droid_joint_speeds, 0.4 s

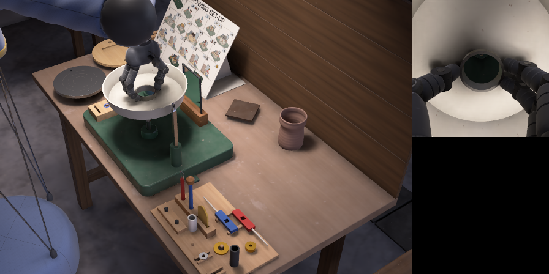R joints 104 69 -121 133 -74 -9 -29, 504 -400 998, 0 0 -100, -100 0 0, 60, tips 0 -41 177, 15 41 178, -15 41 178. Torso joints 843. Base. Camera -169 -1779 2106, 41 63 -65, 84 -55 0

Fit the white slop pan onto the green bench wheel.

[-0.36, -0.09, -0.09, -0.19, 0.32, -0.29, -0.16, 0.71, 0.000, 0.000, 0.000, 0.000, 0.000, 0.000, 0.000, 0.000, 0.000, 0.007, 0.000, 0.000, 0.000]
